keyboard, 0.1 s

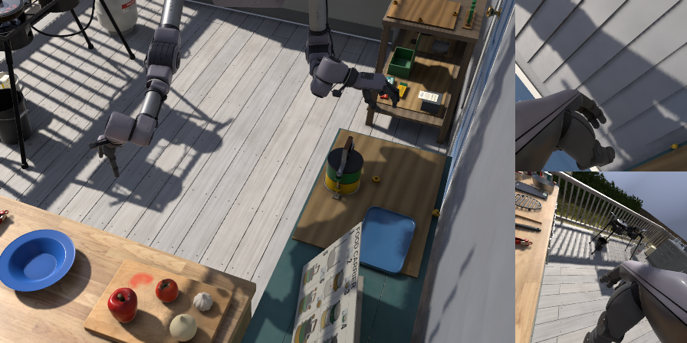R -456 1239 1262, -3 99 -13, -51 9 86, 96, tips 15 -12 123, 26 105 124, 5 106 125, -16 106 122, -40 102 103. L 426 1152 1446, 55 83 -12, -81 56 20, 40, tips 15 -19 125, 23 -74 125, 5 -74 125, -11 -40 66, -27 -38 59. Base. Camera 1500, 0 71 70, 100 -1 0

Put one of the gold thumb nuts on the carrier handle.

L> x1 B 12 14 2.7
